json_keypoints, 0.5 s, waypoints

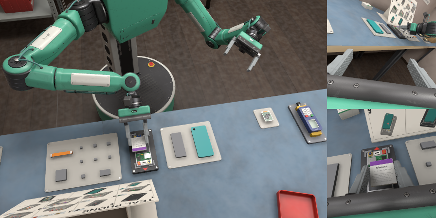R 669 -365 876, 75 -37 -54, -44 -90 0, 49. L 616 176 914, 36 -92 -19, -85 -40 34, 110. Base. Camera 1087 -582 1755, -45 35 -82, 60 80 2
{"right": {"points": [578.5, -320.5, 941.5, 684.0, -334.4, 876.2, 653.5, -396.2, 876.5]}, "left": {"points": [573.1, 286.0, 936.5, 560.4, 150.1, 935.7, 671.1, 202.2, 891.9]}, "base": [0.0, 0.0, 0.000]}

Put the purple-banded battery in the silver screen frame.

{"right": {"points": [581.9, -309.6, 927.1, 686.3, -325.7, 861.9, 658.4, -382.4, 862.0]}, "left": {"points": [572.6, 285.6, 936.7, 559.9, 149.7, 935.9, 670.8, 201.8, 892.3]}, "base": [0.0, 0.1, 0.000]}
